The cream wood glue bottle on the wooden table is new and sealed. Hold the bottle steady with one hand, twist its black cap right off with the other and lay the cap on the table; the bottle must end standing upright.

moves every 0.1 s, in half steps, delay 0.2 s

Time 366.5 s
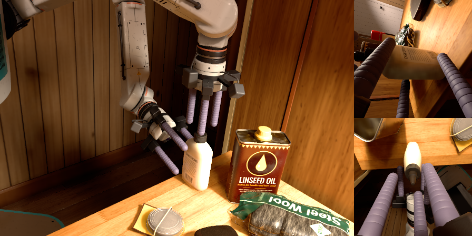C527 R522600431500600500490500401050e432497420 L520621430559526424447584487081e458521524

R497514499 L512504481
R497508499 L507500489
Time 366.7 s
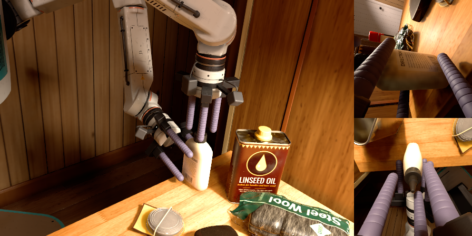C527 R522603431500600500490500401050e433498421 L523622427559526424447584487081e459523522

R498502501 L501498496
hold
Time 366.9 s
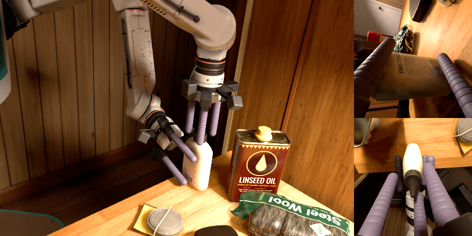C527 R522604431500600500490500401050e433498420 L524623425559526424447584487081e459524521

R498498501 L498498501
hold
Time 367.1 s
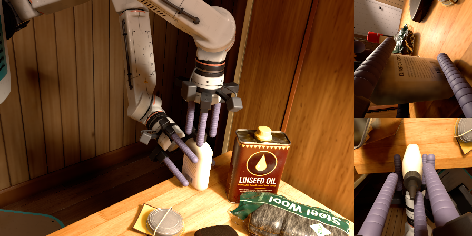C527 R522605431500600500490500401050e433498420 L524623424559526424447584487081e459524521

hold
hold
R496498501
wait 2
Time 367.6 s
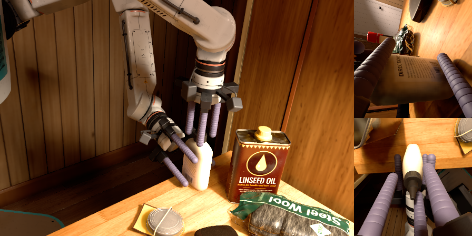C527 R522605431500600500490500401050e433498420 L524623424559526424447584487081e459524521

hold
R498498501500500500473 L498498501500500500476
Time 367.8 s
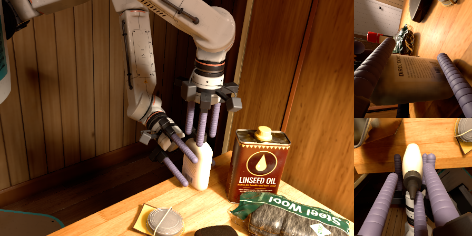C527 R522605431500600500490500401050e433498420 L524623424559526424447584487081e459524521

R499500503
hold
R496500501499498498500
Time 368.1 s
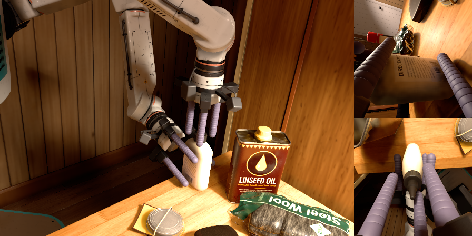C527 R522605431500600500490500401040e433498421 L524623424559526424447584487081e459524521

hold
R498500501500498500493
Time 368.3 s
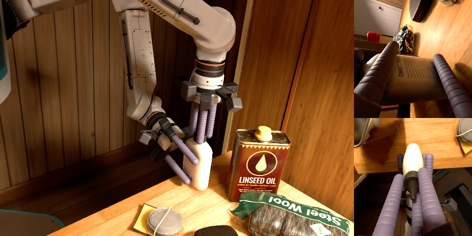C527 R522605431500600500490500401029e433498421 L524623425559526424447584487060e459524521

R498500501500486500504
R498500501499468498500e510508469
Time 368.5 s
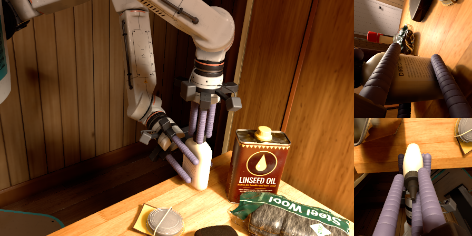C527 R522605431500600500490500400029e433498421 L524623425559526424447584487060e459524521

R498500501499442498500
R498500501500416500500
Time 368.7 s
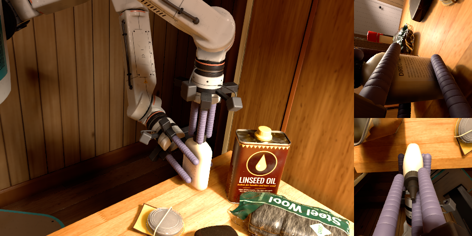C527 R522605431500600500496500400029e433498418 L524623425560526424447584487060e459524520

R498500501500404500500
R498500501500402500500
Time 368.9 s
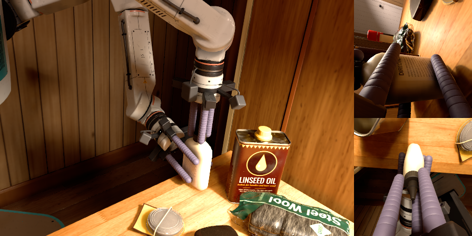C527 R522605431500600500520500402029e434499413 L524623425561526425447584486060e459524520

R498500501500404500500e517518444
R499500503502408499500e518524435
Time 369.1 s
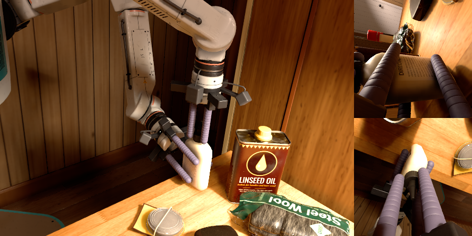C527 R522605431500600499553500416029e435499409 L524623425560526425447584487060e459524520

R500500500502412499500
R501500502502412499500
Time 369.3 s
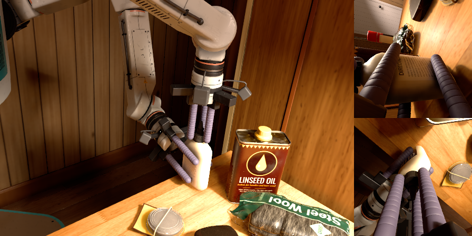C527 R522605431500600499580500439029e436501402 L524623425560526424447584487060e459524521

R499498503502412499500
R499498503501412497500
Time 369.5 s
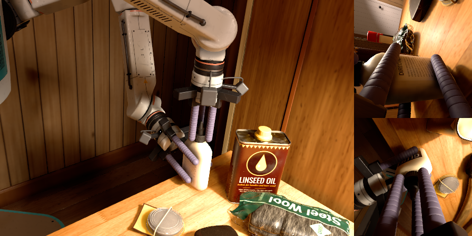C527 R522605431499600499595500468029e437503398 L524623425559527424446583487060e459524521

R499498503502412499500
R499498503502414499500
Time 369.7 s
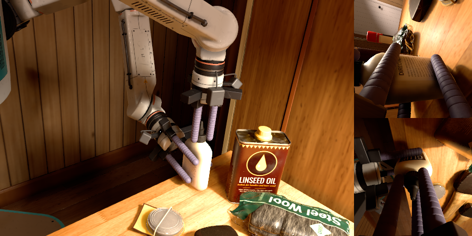C527 R522605431500600499600501501029e438504395 L524623425559527424446583487060e459524521

R499498503502414499500
R499498503502414499500e509516482
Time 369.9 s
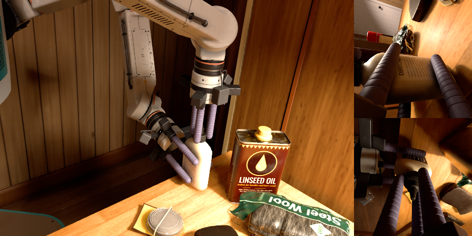C527 R522605431500600499594501533029e438505392 L524623425559527424446583487060e459524521

R499498503502414499500
R499498503502416499500
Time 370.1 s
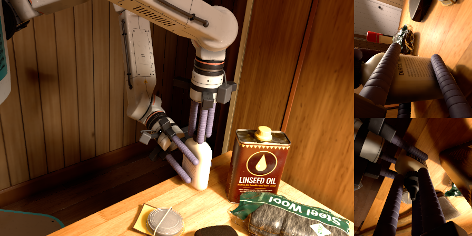C527 R522605431500600499579501561029e439506390 L524623425559527424446583487060e459524521

R499498503502416499500e513530470
R499498503502416499500e517542456
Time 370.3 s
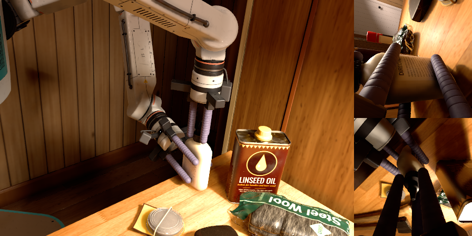C527 R522605431500600499555501583029e439508389 L524623425559527424446583487060e459524521

R499498503503418501500
R499498503503418501500
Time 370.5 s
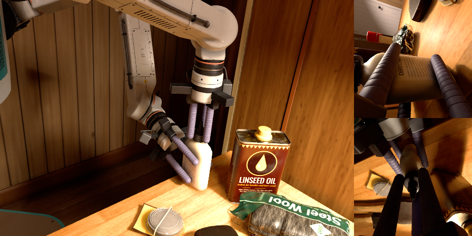C527 R522604431500600498526501597029e440511384 L524623425559527424446583487060e459524521

R499498503502418499500
R499498503502420499500
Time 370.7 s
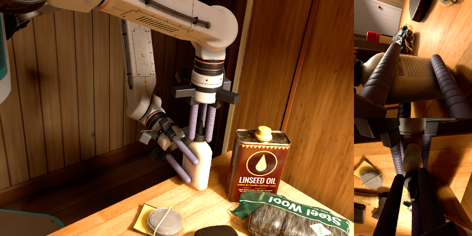C527 R522604431500600499495501600029e441513382 L524623425559527424446583487060e459524521

R499498503502420499500
R499498503502420499500
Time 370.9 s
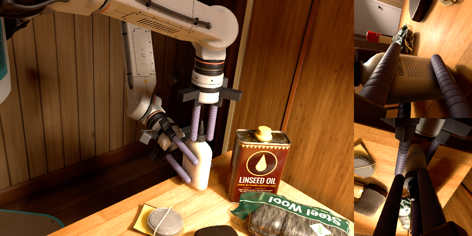C527 R522604431500600499465501594029e441514381 L524623425559527424446583487060e459524521

R499498503502418499500
R499498503500418500500
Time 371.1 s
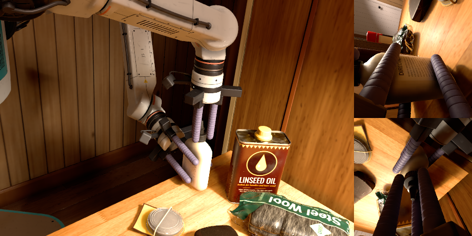C527 R522604431500600499438501579029e441515380 L524623425559527424446583487060e459524521

R499498503500420500500
R499498503503420501500
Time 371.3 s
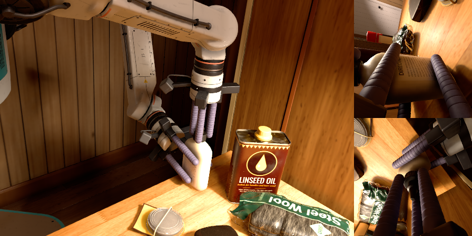C527 R522604431500600499417501556029e442516379 L524623425559527424446583487060e459524521

R499498503500420500500
R499498503500420500500
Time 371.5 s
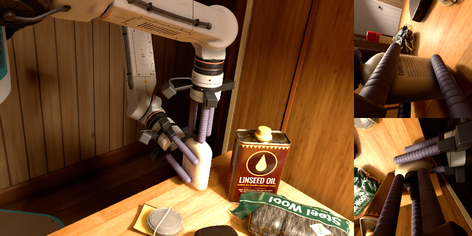C527 R522604431500600499404500529029e442517378 L524623425559527424446583487060e459524521

R497498503500418500500
R498498501500418500500
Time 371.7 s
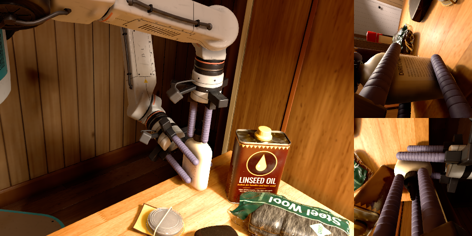C527 R522604431500600499400500498029e442518378 L524623425559527424446583487060e459524521

R498498501500420500500
R498498501500420500500
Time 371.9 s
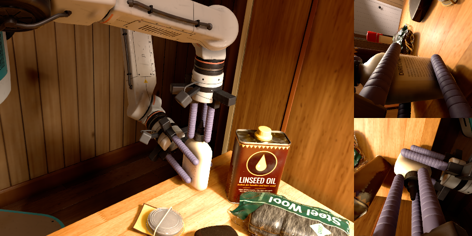C527 R522604431500600499405500467029e442518377 L524623425559526424446583487060e459524521

R499498503500420500500
R499498503500420500500
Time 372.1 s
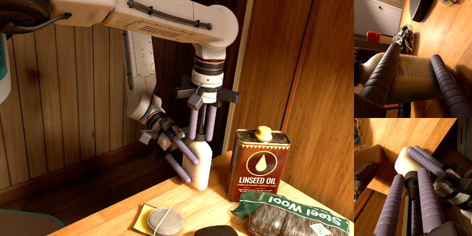C527 R522604431500600500420500441029e442519376 L524623425559526424446583487060e459524521

R499498503500420500500
R498498501500418500500
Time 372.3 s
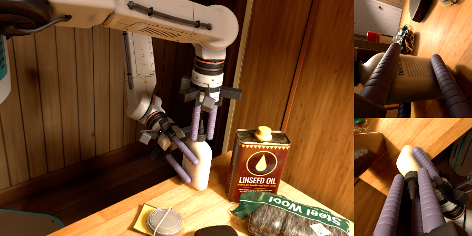C527 R522604431500600500441500419029e443519376 L524623425559526424446583487060e459524521

R498498501500418500500
R499496503499436498500
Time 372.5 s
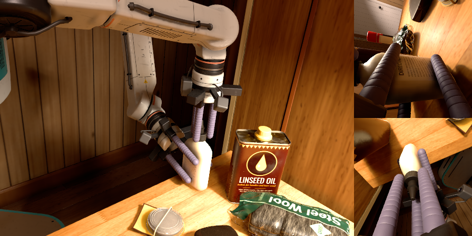C527 R522604431500600500468500405029e443520376 L524623425559526424446583487060e459524521

R499494503499468498500
R499492503
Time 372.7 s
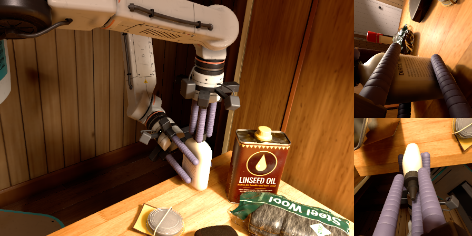C527 R522604431500600500497500400029e443520375 L524623424559526424446583487060e459524521

R499488503
R498488501500500500500
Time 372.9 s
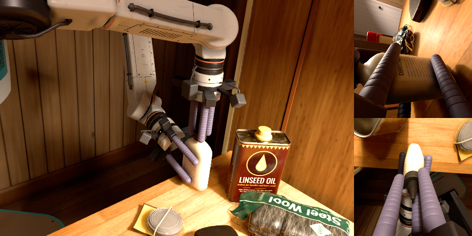C527 R522603431500600499506499400029e443520375 L524623424559526424446583487060e459524521

R498486501
R498486501
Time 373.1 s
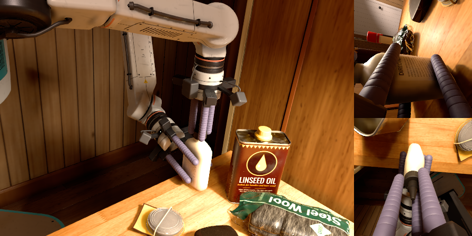C527 R522602431500600499506499400029e442520376 L524623424559526424446583487060e459524521

R498486501
R496488501
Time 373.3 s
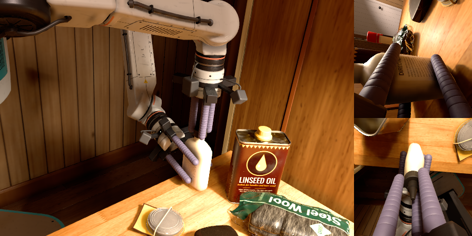C527 R522601431500600500506500400029e442519376 L524623424559527424446583487060e459524521

R498486501
R498488501
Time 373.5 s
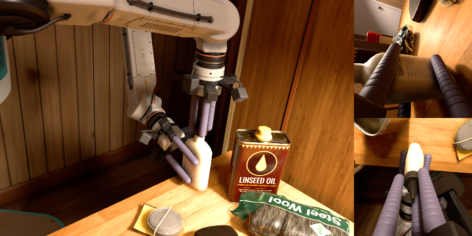C527 R522600431500600500506500400029e442519376 L524623424559527424446583488060e459524521

hold
hold
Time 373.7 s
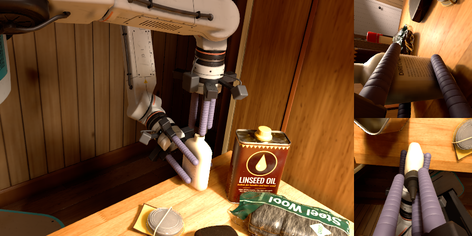C527 R522599431500600500506500400029e442518376 L524623424559527424446583488060e459524521

hold
hold
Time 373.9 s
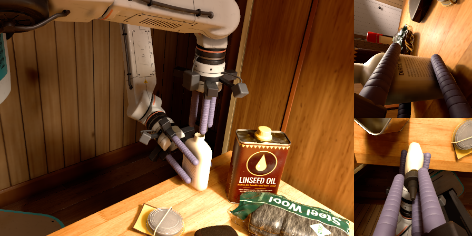C527 R522598431500600500506500400029e442518376 L524623424559527424446583488060e459524521

hold
hold
L499496503
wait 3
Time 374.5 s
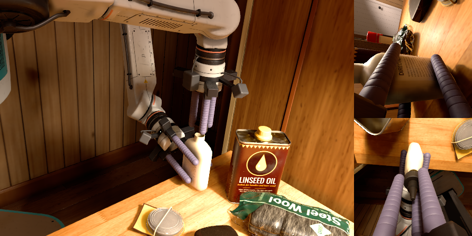C527 R522598431500600500506500400029e442518376 L524623425559526424446583487060e459524521

R508496512500506500500 L498496501499500498521
R521496524500512500500
R537498540500518500500
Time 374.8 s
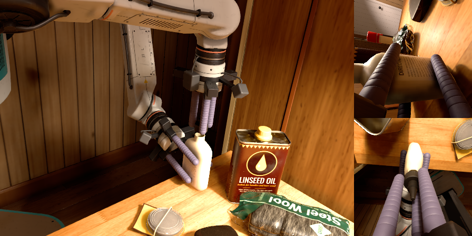C527 R522598431500600500505500400029e442518377 L524623425559526424447584487060e459524521

R549504551502522499500 L497498503
R556520559499524498500 L487492517
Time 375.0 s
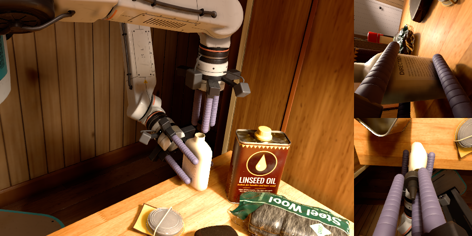C527 R526598435500600500499500400029e445520383 L524623424559526424447584487081e459524521

R559536560499522498500 L472484535
R550558553499522498500 L456472555
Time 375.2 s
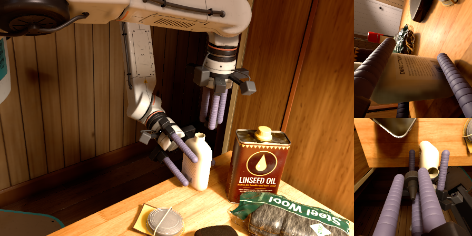C527 R532599440499600500490500400029e450524392 L524623425559526424447584487081e459523522

R537576540501522497500 L444464570
R525586523501516496500 L439458576
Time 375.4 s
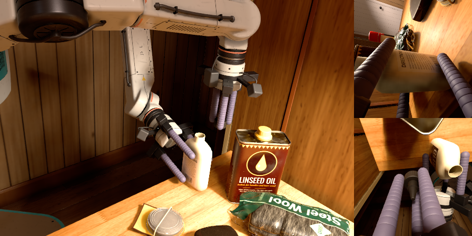C527 R538604447499600500482500402029e454531401 L520621430559526424447584487081e457519526

R515588512501510497500 L440456571e466452560
R506580506 L452462557e470462548
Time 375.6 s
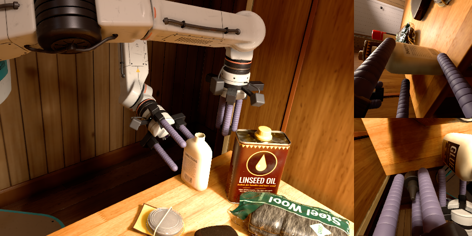C527 R542613451499600500474500403029e456538405 L514617438559526424447584487081e454514534

R501570502 L468470536e479476537
R499556498499500498500 L483484518e490490520
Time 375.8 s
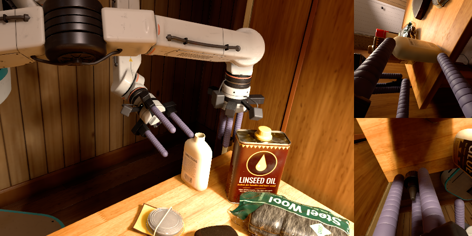C527 R544623452499600500471500404029e458544407 L508612446559526424447584487081e450508539

R497544499 Le498500505
R497528499
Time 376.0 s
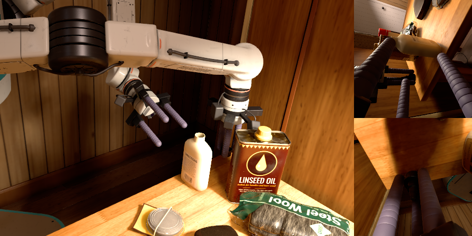C527 R544630452500600500471500404029e458547407 L505609449559526424447584487081e448507542

R497518497
R497508497
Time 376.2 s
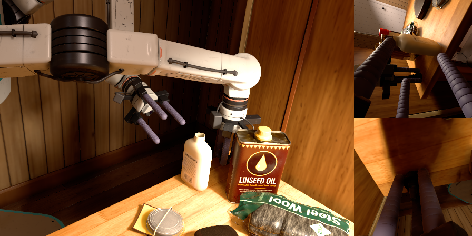C527 R544635452500600500471500404029e458549408 L505609449559526424447584487081e448507542

R497500499
hold
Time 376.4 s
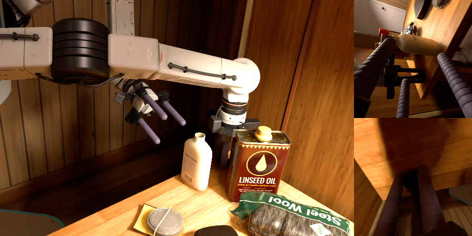C527 R544637452500600500471500404029e459550407 L505609449559526424447584487081e448507542

hold
hold
hold
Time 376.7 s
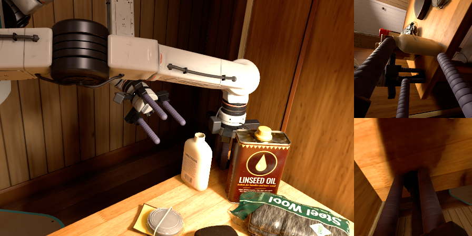C527 R544637452500600500471500404029e459550407 L505609449559526424447584487081e448507542

L499498498
hold
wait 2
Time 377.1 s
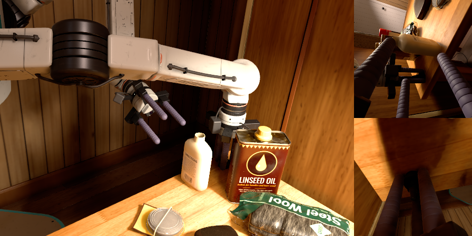C527 R544637452500600500471500404029e459550407 L505609449559526424447584487081e448507542

R497500499500500500515
hold
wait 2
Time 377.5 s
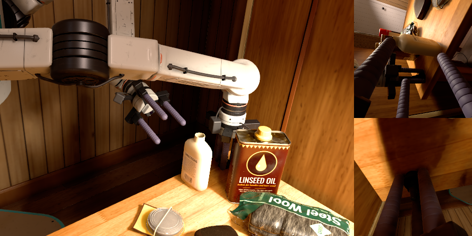C527 R544637452500600500471500404029e459550408 L505609449559526424447584487081e448507542

hold
hold
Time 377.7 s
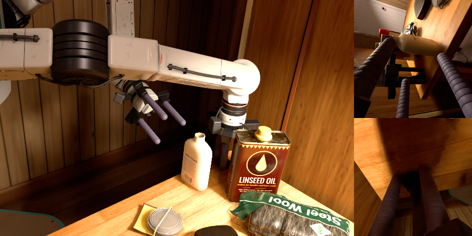C527 R544637452500600500471500404044e459550408 L505609449559526424447584487081e448507542

hold
hold
R497488499
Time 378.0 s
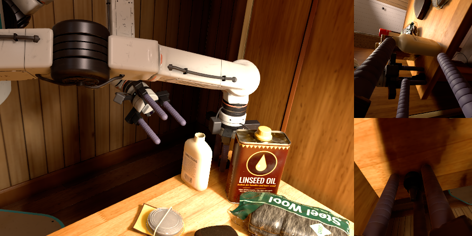C527 R544637452500600500471500404044e459550408 L505609449559526424447584487081e448507542

R497470499
R496446499
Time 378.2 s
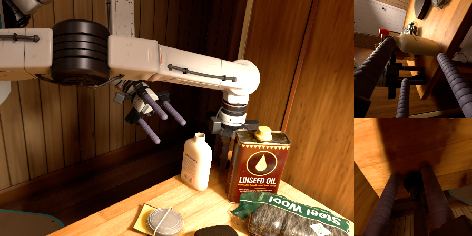C527 R544636452500600500471500404044e458550408 L505609449559526424447584487081e448507542

R496424499
R496406499
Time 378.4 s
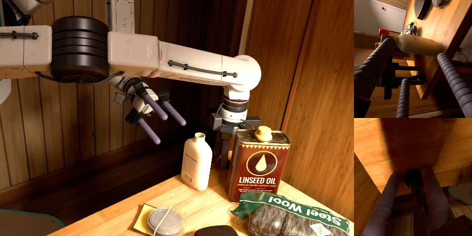C527 R544631452500600500471500404044e458547407 L505609449559526424447584487081e448507542

R496398501
R496406501
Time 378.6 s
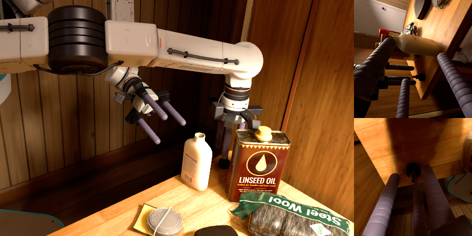C527 R544621452500600500471500404044e457542407 L505609449559526424447584487081e448507542

R496426499
R497452499
